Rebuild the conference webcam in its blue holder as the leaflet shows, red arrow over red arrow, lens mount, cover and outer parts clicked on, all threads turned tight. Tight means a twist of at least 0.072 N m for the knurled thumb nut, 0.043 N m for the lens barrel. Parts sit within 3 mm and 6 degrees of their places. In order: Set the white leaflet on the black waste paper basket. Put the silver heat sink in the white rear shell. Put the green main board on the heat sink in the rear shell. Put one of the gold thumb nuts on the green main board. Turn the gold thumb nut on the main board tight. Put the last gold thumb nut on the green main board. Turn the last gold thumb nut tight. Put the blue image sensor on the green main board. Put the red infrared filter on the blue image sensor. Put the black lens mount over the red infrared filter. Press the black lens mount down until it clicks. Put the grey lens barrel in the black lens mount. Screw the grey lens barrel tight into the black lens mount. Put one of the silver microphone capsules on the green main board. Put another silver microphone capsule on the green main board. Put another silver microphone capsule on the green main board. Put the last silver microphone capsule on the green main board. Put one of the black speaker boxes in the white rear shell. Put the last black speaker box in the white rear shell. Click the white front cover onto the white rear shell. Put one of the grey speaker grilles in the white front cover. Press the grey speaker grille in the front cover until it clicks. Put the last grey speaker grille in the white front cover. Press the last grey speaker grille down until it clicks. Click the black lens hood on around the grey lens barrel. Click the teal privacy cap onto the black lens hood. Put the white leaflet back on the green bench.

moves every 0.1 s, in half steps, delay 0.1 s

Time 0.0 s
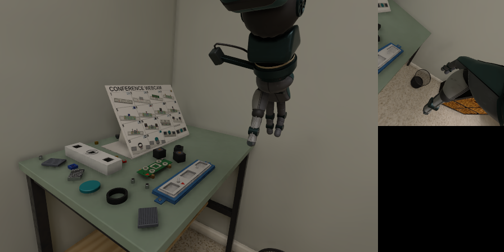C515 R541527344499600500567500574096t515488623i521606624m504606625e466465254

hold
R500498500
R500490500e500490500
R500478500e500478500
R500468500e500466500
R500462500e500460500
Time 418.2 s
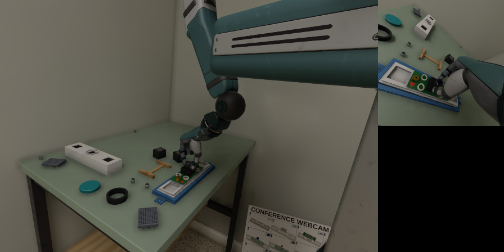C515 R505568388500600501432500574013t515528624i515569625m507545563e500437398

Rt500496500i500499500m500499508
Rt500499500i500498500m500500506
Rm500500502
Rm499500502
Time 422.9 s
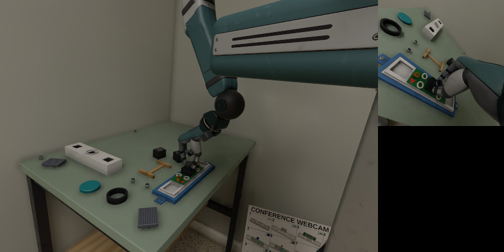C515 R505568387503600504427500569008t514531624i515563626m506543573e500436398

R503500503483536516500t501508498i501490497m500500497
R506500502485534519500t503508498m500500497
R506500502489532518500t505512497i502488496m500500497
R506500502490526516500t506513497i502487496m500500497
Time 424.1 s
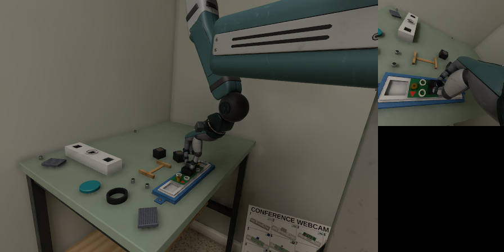C515 R505568388486599493452500588008t514530624i516563626m507544565e502439400

R498500499510474484500t499495500i500504499
R498498499513468483500
R496498499513466483500t500498500
R497500497515466483500t501500500m500500504
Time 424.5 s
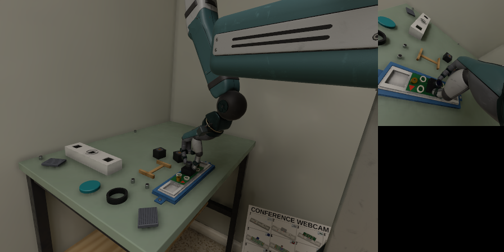C515 R505568388498600499436499577015t513526624i516567625m507544566e501437399

R497500497517466484500t502505500i499497500m500500509
R497500497516468486500
R497500497513474489500i500496500
R499500498t501503500i500496500
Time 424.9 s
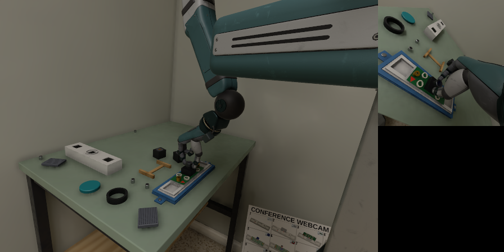C515 R505568388508599511419500558010t514529624i515565625m507544574e499436397

R500500500499502502500t501503499i501497499
R502500501492516506500t501508498i501493498m500500497
R501500502485526510500t502513496i502488496
R501500502484532514500m500500497
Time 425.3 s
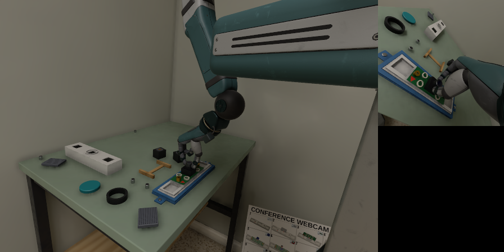C515 R505568388507599509421500562008t515531624i516564625m507544573e499436397

R503498503483534516500t502513496i502487496m500500497
R503498503485536517500m500500497
R505500503485536519500t504512497m500500497
R506500502487532517500m500500497
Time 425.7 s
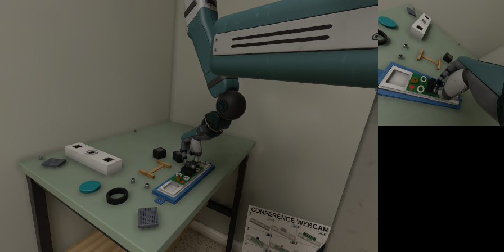C515 R505568388495600497440500580007t512532623i516563625m507544569e501436399

R506500502490526514500
R504500501496516509500t507512497m500500497
hold
Rt508513497i501489497m500500497
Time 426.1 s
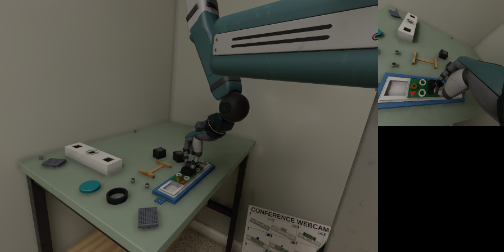C515 R505568388485599492453500588007t511532624i516563625m507544565e502439400

hold
Rt506509498i500491498
R500500500501498498500t502503499i500496499m500500501
R500500500501494496500t500498500i500500499
R498500499506484491500t500496500i501502500
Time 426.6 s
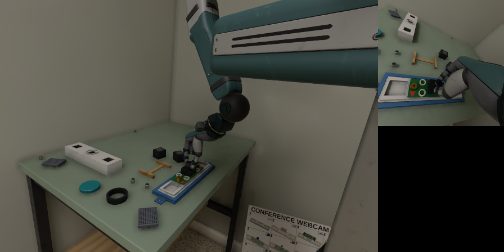C515 R505568388486599492453500588007t511532624i516564625m507544564e502439400

R498500499510474486500t500497500
R498498499513468483500i500501500
R496498499515466481500
R497500497515464483500t501498500m500500503
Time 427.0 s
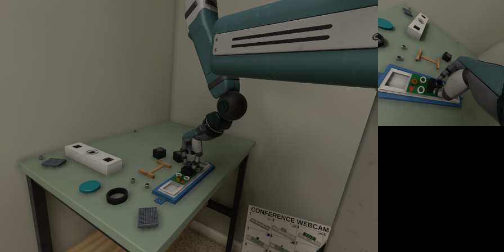C515 R505568388496600498438499579011t511528624i517566625m507544565e501437399

R497500497517466484500t504504501i499497501m499499509
R499500498516468486500
R499500498513474489500i499496500
Rt501503499i500496498
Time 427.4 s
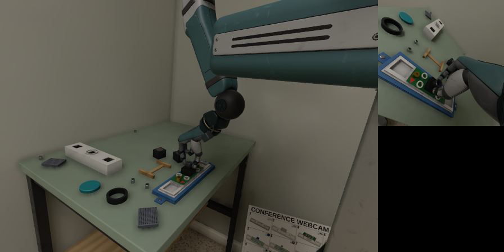C515 R505567388508599512419500558008t514530625i516565626m506543573e499436397

R501500498499502502500t501507498i501492497m500501498
R500500500492516508500i501493498m500500497
R501500502485526510500t501509497i501491497
R501500502482532514500t502511497i502489497m500500497
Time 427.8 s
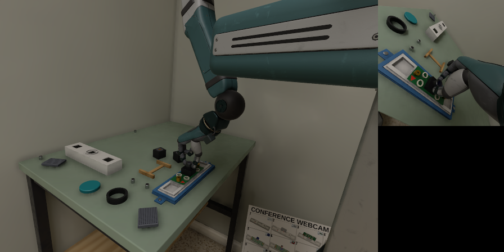C515 R505568388506599509421499562007t513531624i515563625m506544571e499436397

R503500503483536516500t503512496i502487496m500500497
R503498503485536519500t504513496i502487496m500500497
R504498501485536519500m500500497
R506500502487532517500m500500497
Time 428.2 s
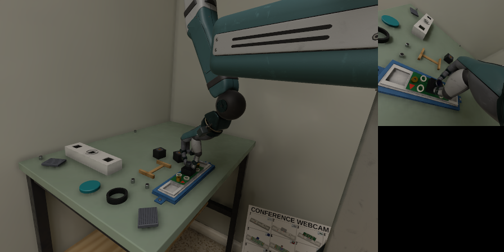C515 R505568388497600498437500578007t511532624i516563625m506543568e501437399

R506500502490526514500t507513497m500500497
R504500501496516509500
Rm500501498
hold
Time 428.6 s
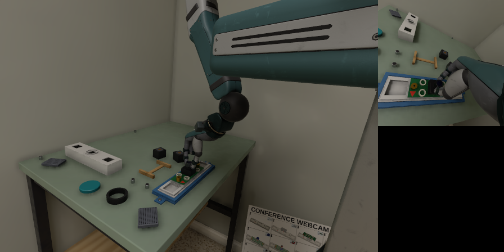C515 R505568387485599492453500588006t510532623i516563625m506544565e502439400

hold
hold
Rt509513496m500501499
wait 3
Rt505507498i500493498
R502500501500500500500t500501500i500499500
R500500500501494496500t500498500i500502500
R500498500504488493500t500496500i500504500
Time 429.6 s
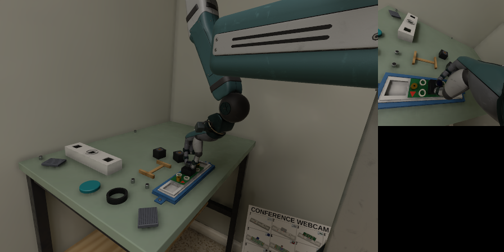C515 R505568387486599493452500588008t510532623i516564625m506545563e502439400

R500498500507482489500t502493500i500505500m500500502
R500498500509478488500t503493501i499506500m500498506
R498500501509478488500t504496501i499503500m500498507
R498500501507480489500t503498501m500499508
